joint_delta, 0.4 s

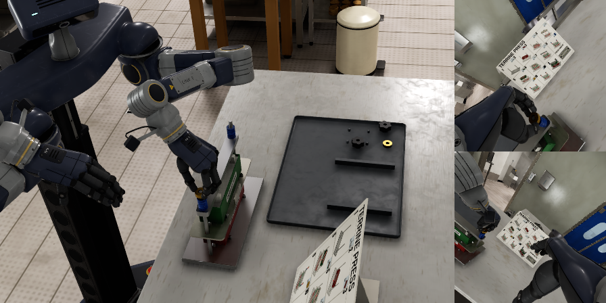R joints 83 97 -28 99 108 -100 7, 371 -326 391, 18 8 -98, 91 38 20, 96, tips 15 -12 123, 21 106 124, 4 106 125, -13 107 122, -28 104 102. L joints -3 103 -75 88 64 -104 83, 450 -94 237, 2 0 -100, -100 3 -2, 18, tips 15 -28 124, 24 -61 126, 6 -60 125, -10 -43 56, -22 -42 50. Torso joints 586. Base. Camera 1066 -862 1151, -44 63 -64, 86 50 -10

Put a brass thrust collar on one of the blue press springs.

R500501500499500500500500 L503498489507501509509485t501489497i499507498m500504498r500500500l501501501 B500500500
